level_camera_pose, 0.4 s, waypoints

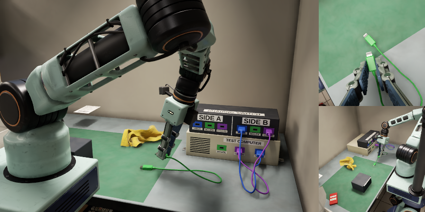R 14 376 834, -28 94 20, 58 0 82, 17. Base. Camera 1282, 0 27 96, 100 1 0
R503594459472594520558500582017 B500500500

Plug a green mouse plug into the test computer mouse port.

R516594462483594530587500550000
